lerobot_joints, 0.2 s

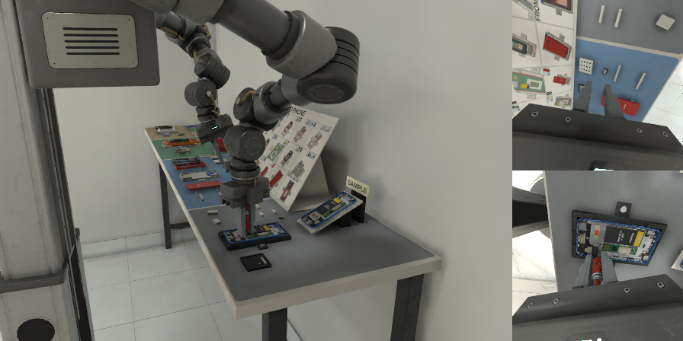R joints 67 -8 -118 96 -67 -25 -101, 313 17 41, 0 0 -100, 91 42 0, 15. L joints 74 58 -122 136 -55 -57 -114, 338 347 133, 35 5 -94, -94 1 -35, 22. Torso joints 936. Base. Camera 106 -773 430, 27 92 -29, 96 -28 0
{"right_j1.pos": 67.1, "right_j2.pos": -8.0, "right_j3.pos": -118.3, "right_j4.pos": 95.5, "right_j5.pos": -67.2, "right_j6.pos": -25.1, "right_j7.pos": -101.0, "right_grip.pos": 13, "left_j1.pos": 74.4, "left_j2.pos": 58.0, "left_j3.pos": -121.6, "left_j4.pos": 136.3, "left_j5.pos": -55.0, "left_j6.pos": -57.1, "left_j7.pos": -114.0, "left_grip.pos": 20, "t1.pos": 936.5, "forward.pos": 0.0, "left.pos": 0.0, "turn_left.pos": 0.0}

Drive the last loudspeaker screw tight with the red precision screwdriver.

{"right_j1.pos": 63.9, "right_j2.pos": -6.5, "right_j3.pos": -114.0, "right_j4.pos": 94.5, "right_j5.pos": -71.3, "right_j6.pos": -27.7, "right_j7.pos": -70.2, "right_grip.pos": 0, "left_j1.pos": 74.6, "left_j2.pos": 57.9, "left_j3.pos": -121.6, "left_j4.pos": 136.4, "left_j5.pos": -55.2, "left_j6.pos": -57.1, "left_j7.pos": -113.7, "left_grip.pos": 20, "t1.pos": 936.0, "forward.pos": 0.0, "left.pos": 0.0, "turn_left.pos": 0.0}
